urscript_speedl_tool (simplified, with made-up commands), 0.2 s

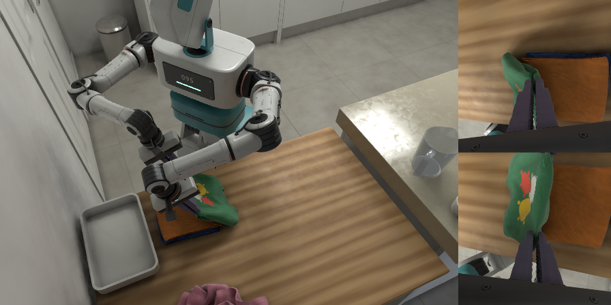R -178 998 715, 38 92 -5, -88 34 -32, 7. L -128 999 578, 29 94 19, -89 34 -32, 5. Base. Camera 1952, -2 78 63, 100 2 0

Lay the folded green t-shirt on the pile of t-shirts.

right: speedl(in_tool([0.000, 0.028, 0.011, 0.00, 0.00, 0.00]), a=5)
right: rq_move(243)
left: speedl(in_tool([-0.001, 0.032, 0.011, 0.00, 0.00, 0.00]), a=5)
left: rq_move(255)
set_base([0.000, 0.000, 0.00])
